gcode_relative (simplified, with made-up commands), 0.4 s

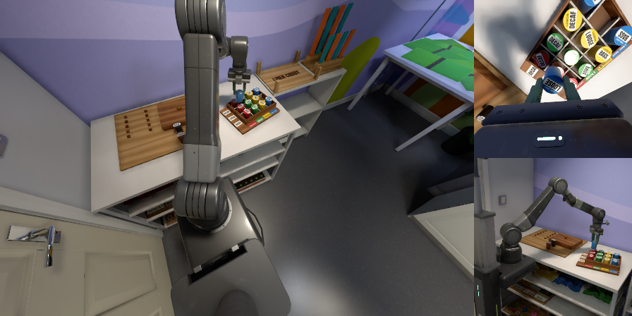R 565 -377 155, 0 0 -100, -55 -84 0, 40. Base. Camera -107 -32 720, 46 -23 -86, -44 -90 0

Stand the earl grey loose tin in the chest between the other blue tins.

G91 G1 X10.9 Y-94.3 Z0.2 A0.0 B0.0 C0.0 S30.2
